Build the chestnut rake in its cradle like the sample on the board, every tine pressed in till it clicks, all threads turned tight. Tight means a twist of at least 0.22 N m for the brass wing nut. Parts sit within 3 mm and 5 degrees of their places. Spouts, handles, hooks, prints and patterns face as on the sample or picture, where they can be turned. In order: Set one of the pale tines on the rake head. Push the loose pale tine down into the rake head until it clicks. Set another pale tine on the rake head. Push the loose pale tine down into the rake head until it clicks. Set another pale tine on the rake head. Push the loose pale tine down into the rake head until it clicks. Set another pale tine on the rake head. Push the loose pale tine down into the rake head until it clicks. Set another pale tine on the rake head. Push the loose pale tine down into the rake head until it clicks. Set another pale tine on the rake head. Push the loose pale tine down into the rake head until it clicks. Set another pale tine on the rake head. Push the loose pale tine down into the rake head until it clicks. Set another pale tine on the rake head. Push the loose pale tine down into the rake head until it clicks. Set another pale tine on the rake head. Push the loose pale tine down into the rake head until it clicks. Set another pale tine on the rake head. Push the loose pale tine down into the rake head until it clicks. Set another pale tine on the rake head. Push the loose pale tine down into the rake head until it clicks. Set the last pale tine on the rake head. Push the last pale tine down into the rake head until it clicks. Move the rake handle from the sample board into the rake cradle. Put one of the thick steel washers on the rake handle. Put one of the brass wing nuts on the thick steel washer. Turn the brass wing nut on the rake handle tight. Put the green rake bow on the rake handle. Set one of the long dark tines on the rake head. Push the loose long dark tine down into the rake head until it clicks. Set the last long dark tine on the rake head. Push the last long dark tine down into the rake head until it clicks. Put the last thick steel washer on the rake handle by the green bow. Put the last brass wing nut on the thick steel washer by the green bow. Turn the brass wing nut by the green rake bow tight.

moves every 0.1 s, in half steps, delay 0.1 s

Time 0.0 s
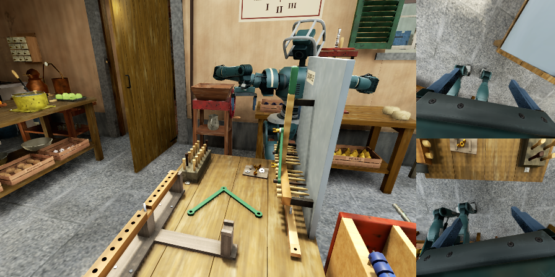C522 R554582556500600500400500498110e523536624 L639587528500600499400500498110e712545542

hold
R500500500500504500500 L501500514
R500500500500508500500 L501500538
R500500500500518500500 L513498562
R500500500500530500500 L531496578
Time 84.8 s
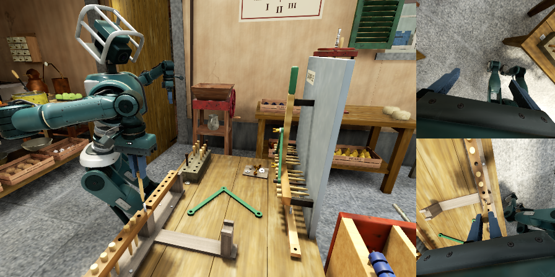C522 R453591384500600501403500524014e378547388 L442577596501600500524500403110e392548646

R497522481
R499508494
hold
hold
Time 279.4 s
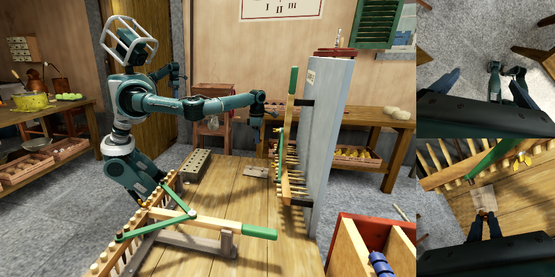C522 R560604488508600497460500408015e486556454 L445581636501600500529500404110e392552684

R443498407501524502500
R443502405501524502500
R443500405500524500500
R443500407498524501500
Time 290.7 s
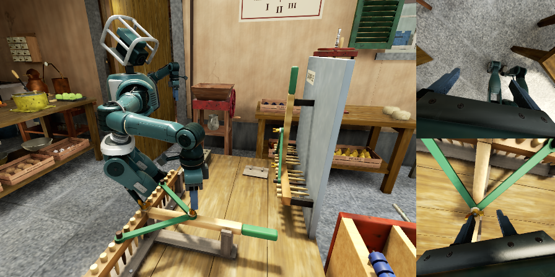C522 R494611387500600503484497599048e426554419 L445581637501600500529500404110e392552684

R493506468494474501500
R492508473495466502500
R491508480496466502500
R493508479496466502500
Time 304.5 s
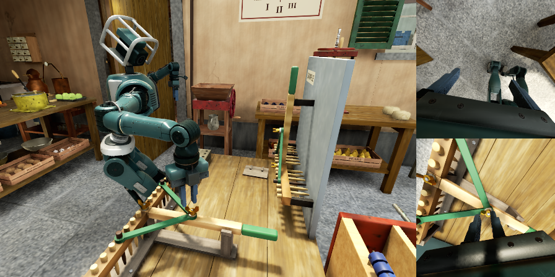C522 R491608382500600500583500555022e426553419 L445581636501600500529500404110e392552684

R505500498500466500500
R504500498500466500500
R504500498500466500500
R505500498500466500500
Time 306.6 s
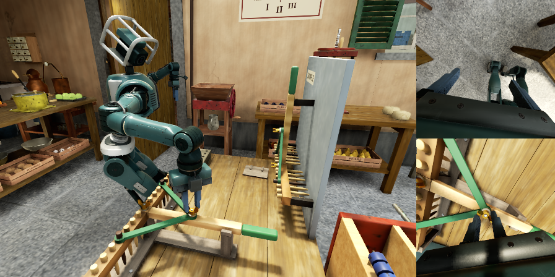C522 R493612381500600500594500535025e428553419 L445581636501600500529500404110e392552684

hold
hold
R499500498500506500510
hold
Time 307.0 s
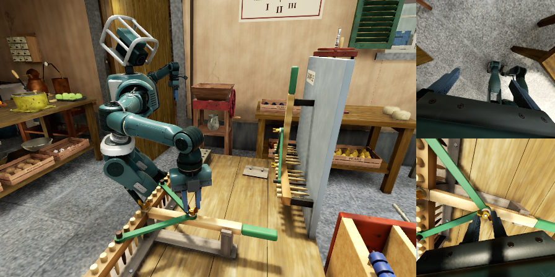C522 R493612381500600501596500527030e428553419 L445581636501600500529500404110e392552684

hold
hold
R501496502
R501476502
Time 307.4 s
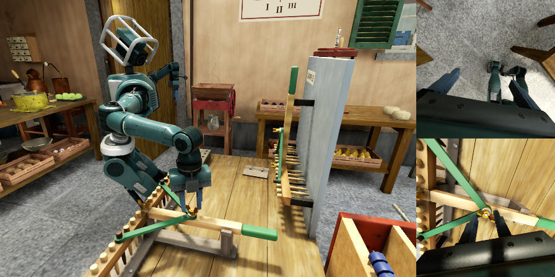C522 R493612381500600501597500525035e428553419 L445581636501600500529500404110e392552684

R498456501
R488442503500490500500
R475438507500478500500
R466446508500470500500e469498499
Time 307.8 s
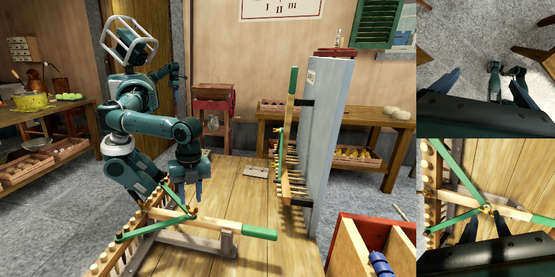C522 R490601382500600500595499532035e425552419 L445581636501600500529500404110e392552684

R463456510500466500500e464502498 Le499496498
R462462513500464500500
R461464511500464500500
R461464511500466500500
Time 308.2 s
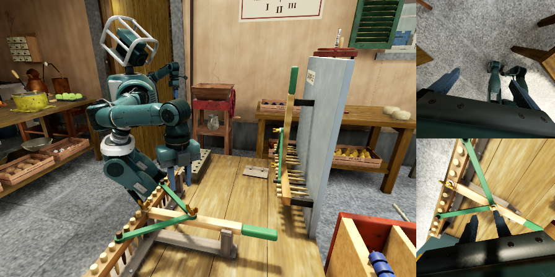C522 R483593383501600500585499553035e417551419 L445580636501600500529500404110e392552684

R463464510501466502500e465476505
R465466509501468502500e466468506 Le500504500
R469470509500472500500e468468507
R483482505500482500500e483482505
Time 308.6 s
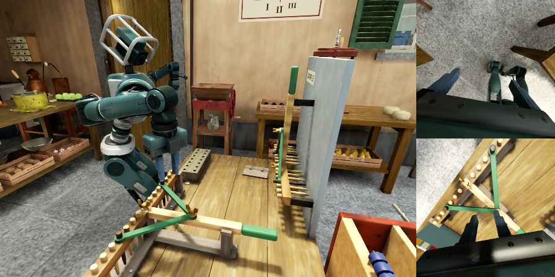C522 R474585386500600500568500574035e409546420 L445581636501600500529500404110e392552684

hold
hold
hold
hold
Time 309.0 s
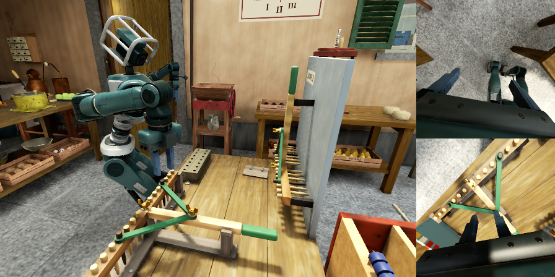C522 R474584386500600500565500576035e409545421 L445581636501600500529500404110e392552684

hold
R500500500
hold
hold
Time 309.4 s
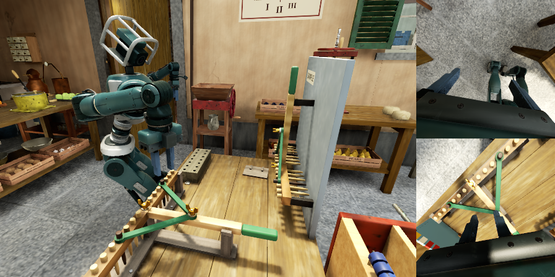C522 R474584386500600500566500575035e409545421 L445581636501600500529500404110e392552684

hold
hold
hold
hold
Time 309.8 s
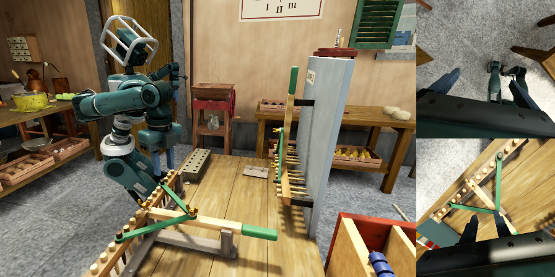C522 R474584386500600500566500575035e409545421 L445581636501600500529500404110e392552684

done
